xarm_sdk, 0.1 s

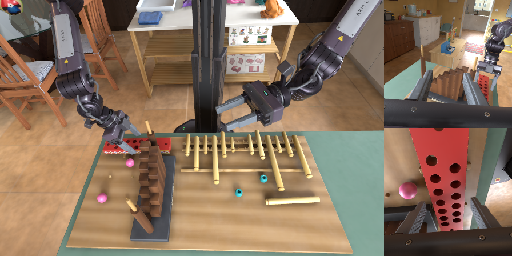R 497 -89 60, -14 38 -91, -94 -34 1, 74. L 487 241 297, 63 -76 -17, -77 -64 0, 50. Base. Camera 831 310 662, -59 -28 -76, -37 93 -5
right.set_servo_cartesian([497.1, -88.5, 60.0, 179.6, 23.9, -70.1])
right.set_gripper_position(572)
left.set_servo_cartesian([486.5, 241.2, 296.6, 179.5, -80.0, -49.6])
left.set_gripper_position(387)
base.move(0.0, 0.0, 0.0)

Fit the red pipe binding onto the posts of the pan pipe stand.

right.set_servo_cartesian([497.9, -88.8, 46.3, 179.8, 23.8, -70.1])
left.set_servo_cartesian([486.6, 241.5, 296.5, 179.8, -80.0, -49.9])
base.move(0.0, -0.1, 0.0)
